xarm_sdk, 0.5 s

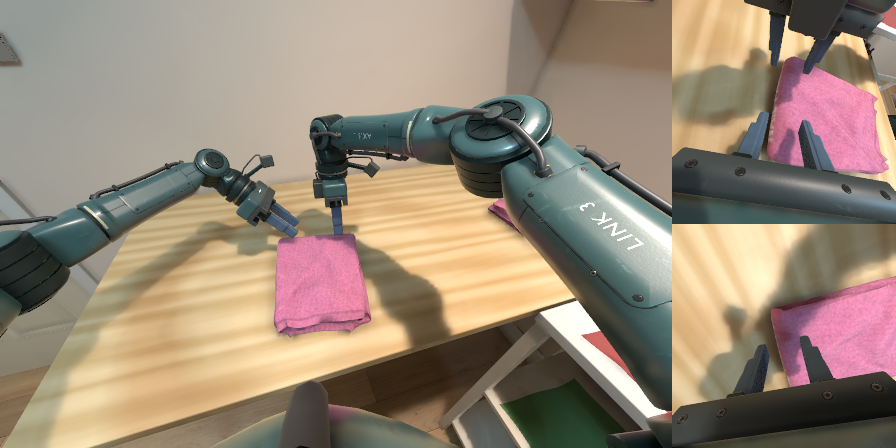R 564 -53 842, -16 -7 -99, -99 2 16, 41. L 562 53 844, -12 -72 -68, -99 1 16, 39. Base. Camera 115 -8 1204, 78 -7 -63, -9 -100 0
right.set_servo_cartesian([564.2, -52.8, 841.6, 171.0, -3.9, -90.4])
right.set_gripper_position(314)
left.set_servo_cartesian([562.3, 53.3, 844.2, 166.4, -45.6, -80.9])
left.set_gripper_position(305)
base.move(0.0, 0.0, 0.0)

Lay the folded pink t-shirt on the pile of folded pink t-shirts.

right.set_servo_cartesian([563.9, -52.8, 817.7, 172.0, -3.5, -89.9])
left.set_servo_cartesian([561.7, 52.3, 820.5, 167.7, -45.9, -81.4])
